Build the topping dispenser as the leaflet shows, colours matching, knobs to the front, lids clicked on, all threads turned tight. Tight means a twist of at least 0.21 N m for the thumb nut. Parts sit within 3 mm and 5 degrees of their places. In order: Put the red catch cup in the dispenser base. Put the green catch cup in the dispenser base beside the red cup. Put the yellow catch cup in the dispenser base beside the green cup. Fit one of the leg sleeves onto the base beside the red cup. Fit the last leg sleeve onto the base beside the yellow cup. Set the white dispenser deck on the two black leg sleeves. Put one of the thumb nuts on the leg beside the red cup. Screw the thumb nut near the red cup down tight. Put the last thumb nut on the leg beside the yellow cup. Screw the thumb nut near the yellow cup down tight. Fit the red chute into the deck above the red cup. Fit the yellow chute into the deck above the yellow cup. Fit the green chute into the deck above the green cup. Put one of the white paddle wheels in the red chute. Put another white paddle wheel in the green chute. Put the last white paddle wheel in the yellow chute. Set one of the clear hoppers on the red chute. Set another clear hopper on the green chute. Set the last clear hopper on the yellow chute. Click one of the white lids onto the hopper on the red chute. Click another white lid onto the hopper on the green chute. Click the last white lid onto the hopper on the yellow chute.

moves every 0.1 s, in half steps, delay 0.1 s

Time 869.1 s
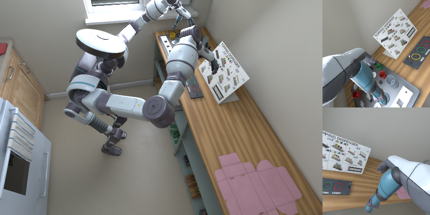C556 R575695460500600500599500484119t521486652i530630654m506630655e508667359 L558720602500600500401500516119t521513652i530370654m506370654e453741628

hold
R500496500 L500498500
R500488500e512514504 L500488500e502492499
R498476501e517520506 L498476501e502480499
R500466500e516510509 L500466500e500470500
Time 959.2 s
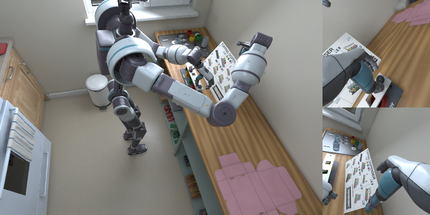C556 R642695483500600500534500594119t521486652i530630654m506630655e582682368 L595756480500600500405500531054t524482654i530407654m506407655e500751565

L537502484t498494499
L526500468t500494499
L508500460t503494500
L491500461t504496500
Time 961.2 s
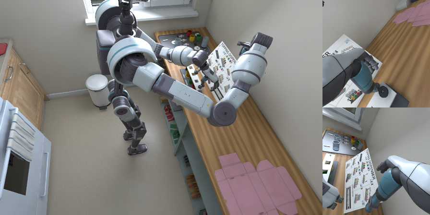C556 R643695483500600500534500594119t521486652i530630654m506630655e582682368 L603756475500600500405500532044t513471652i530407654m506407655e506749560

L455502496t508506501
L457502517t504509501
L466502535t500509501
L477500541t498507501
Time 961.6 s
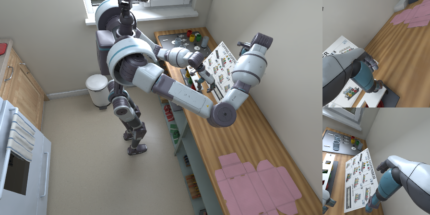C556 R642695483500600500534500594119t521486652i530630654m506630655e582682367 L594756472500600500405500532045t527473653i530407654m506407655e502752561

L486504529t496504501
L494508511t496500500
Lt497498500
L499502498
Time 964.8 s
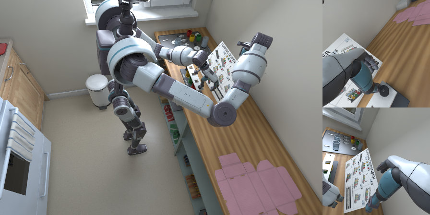C556 R643695483500600500534500594119t521486652i530630654m506630655e582682368 L603757476500600500405500532047t514475652i530407654m506407655e506749560

L457500482t508504501
L451502500t506508502
L451502517t503512502
L462502536t500511501
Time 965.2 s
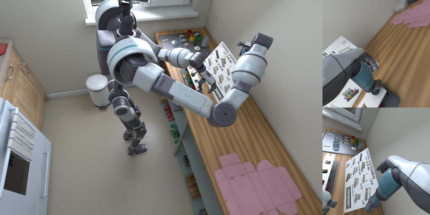C556 R643696483500600500534500594119t521486652i530630654m506630655e582682367 L596757471500600500405500532041t524469652i530407654m506407655e503752559

L478502543t498505500
L494504530t497500500
L505504509t497498500e500494511
hold
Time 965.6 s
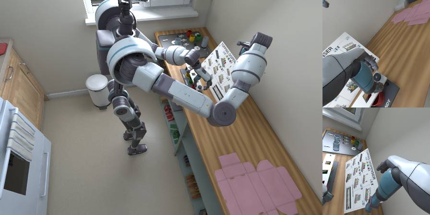C556 R642695483500600500534500594119t521486652i530630654m506630655e582682368 L590757479501600500405501531051t523479653i530407654m506407655e497753565

Lt499497500
hold
hold
L493500498t500497500i500501500m500502500
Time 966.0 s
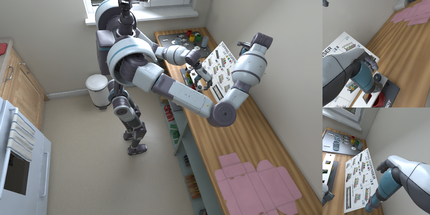C556 R642695483500600500534500594119t521486652i530630654m506630655e582682368 L591757478500600500405500531049t521477653i530407654m506407655e498752566

L488498496500494500500t500495500i500504500m500504500
L490498495500466500500t501497500i499501500m500501500
L497498497500436500500t501490498i499506499m500503499
L501500497500422500500t502481496i499511498m500506498
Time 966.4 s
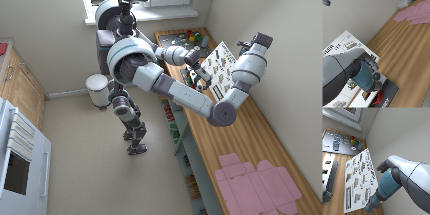C556 R643695483500600500534500594119t521486652i530630654m506630655e582682368 L589757478500600500402500522043t521473653i530410654m506410655e497754563

L503500497502424499500t500501500i500500501m500501500
L503500497502450499500i501497501m500500501e512510448
Lt500510502m500498501
Lt500504500i500499500
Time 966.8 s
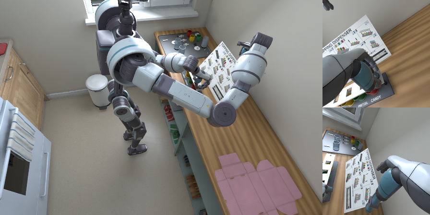C556 R642695483500600500534500594119t521486652i530630654m506630655e582682368 L590757477500600499404499473036t522469653i530413655m506412654e498759548

Lt500498500i500502500m500502500
Lt500494500i500504500m500505500
Lt500495500i500505500
Lt500496500i500505500m500505500
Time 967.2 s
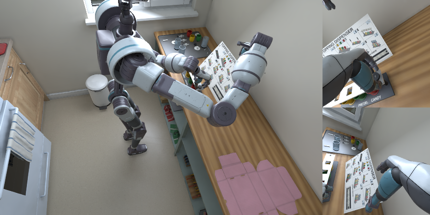C556 R642695483500600500534500594119t521486652i530630654m506630655e582682368 L590757478500600500404500472036t522470653i530414654m506414654e499759548

Lt500496500i500505500m500505500
Li500505500m500505500
Lt500496500i500505500m500505500
Lt500501500i500505500m500505500
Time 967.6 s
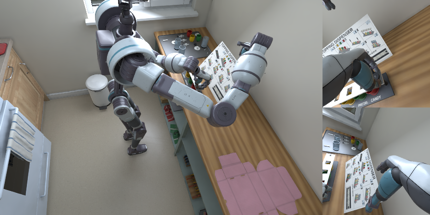C556 R643695483500600500534500594119t521486652i530630654m506630655e582682368 L590757478500600500404500472025t522465653i530420655m506420654e499759548

Li500505500m500500499
Lt500491498i500505499m500503499
Lt501480494i499510496m500505497
L498500501t502476493i499512495m500507497
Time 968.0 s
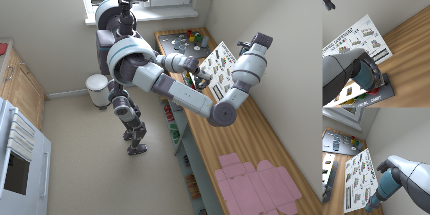C556 R643695483500600500534500594119t521486652i530630654m506630655e582682368 L590757478500600500404500472021t522464653i530424655m506422654e499758548

Lt501483495i500509496m500506498
Lt501482495i500511496m501507498
L499500503500504500500t501480494i500513496m501508498
L499500503500528500500t500483495i499510497m501506498
L498500501500552500500t500482495i499511497m500507498
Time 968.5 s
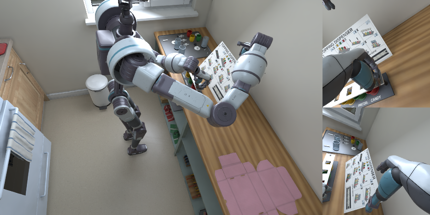C556 R643695483500600500534500594119t521486652i530630654m506630655e582681368 L590757477500600500404500473019t523462653i530424654m506423654e499759548

L497500503500566500500t501480494i499513496m500508497
L497500503498568501500t501477493i499515495
L499500503498568501500t501476492m501509496
L500500504498568501500
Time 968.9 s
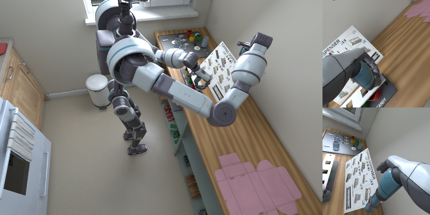C556 R642695483500600500534500594119t521486652i530630654m506630655e582682368 L589757477500600501401500516018t523462653i530424654m505423654e497755561

L500500504498568501500
L500498504498568501500
L500498506498568501500
L500500506498568501500
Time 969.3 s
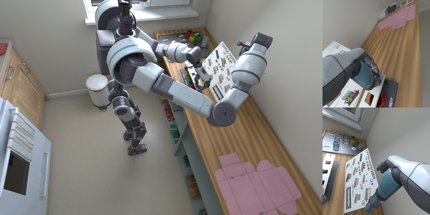C556 R642695483500600500534500594119t521486652i530630654m506630655e582682368 L589757478500600501421499561018t523462653i529424654m506423654e499747573

L502500506498568501500
L502498506498568501500
L502500506499568503500
L504500505499568503500
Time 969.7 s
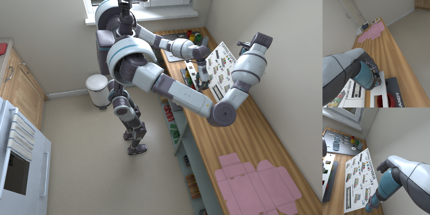C556 R642695483500600500534500594119t521486652i530630654m506630655e582681368 L588757478501600501460500592018t523462653i529424654m506423654e505739578

L504500505499568503500
L504500505500564500500
L503498503500540500500t499477492
hold
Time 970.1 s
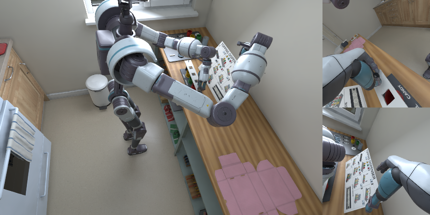C556 R642695483500600500534500594119t521486652i530630654m506630655e582682368 L588757479500600500507500600018t523462653i529424654m506423654e514732577

hold
hold
Lt500488497i500508498m500505499
Lt501500500i500500501m500501500
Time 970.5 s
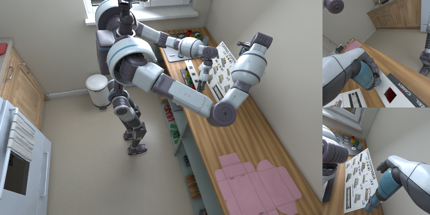C556 R642695483500600500534500594119t521486652i530630654m506630655e582682368 L588757479500600500514500599018t522462653i529424654m506422654e515732576

Lt501501500i500499500m500499500
hold
Lt500500499i500500499m500499499
Lt500501500i500499500
Lt499505500i500495500m500495500
Lt499510500i500490499m500491500
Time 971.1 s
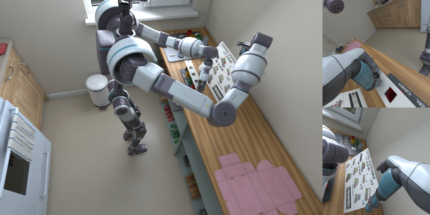C556 R642695483500600500534500594119t521486652i530630654m506630655e582682368 L588757479500600500514500599023t523464653i530421655m505420654e515731576

Lt499509500i500489499m500491500
L500502500500502500500t499505500i500494500
hold
L500500500
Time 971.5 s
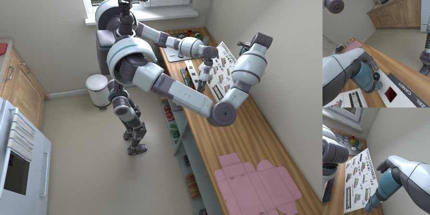C556 R642695483500600500534500594119t521486652i530630654m506630655e582682368 L589757479500600500514500599042t522473653i530410654m505411654e515731576

Lt500499500m500501500
Lt500497500i500501500
L500500500500492500500t500490499i500505499m500503500
L499500498500460500500t500498500i500501500m501500500
L499500496500424500500t500502500
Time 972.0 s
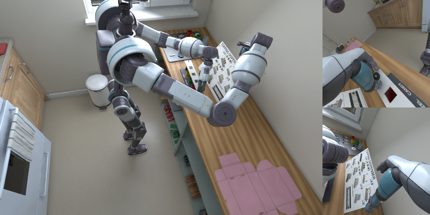C556 R643695483500600500534500594119t521486652i530630654m506630655e582682368 L589757479500600500509500600035t522468653i530413654m505412654e515732576

L497500497500406500500
L497500497499402498500e441548503
L500500496499402498500m499500500
L500500496499400498500
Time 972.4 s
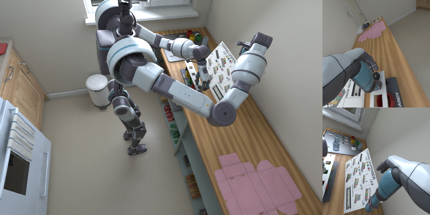C556 R642695483500600500534500594119t521486652i530630654m506630655e582682368 L588757478499600500444499583040t522472653i530412654m506411654e504739579

L503500497501400497500
L502500495501408497500
L501498497501442497500
L499498498501478497500
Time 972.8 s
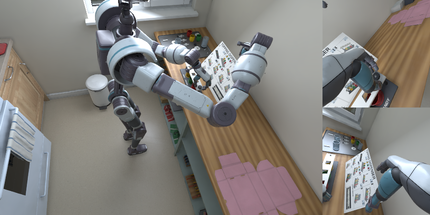C556 R642695483500600500534500594119t521486652i530630654m506630655e582682368 L589757478499600499405500530040t522472653i530412654m505411654e498750569

L501502502502496499500
L500502500i500501500m500501500
Lt500496500i500504500m500504500
Lm500504500
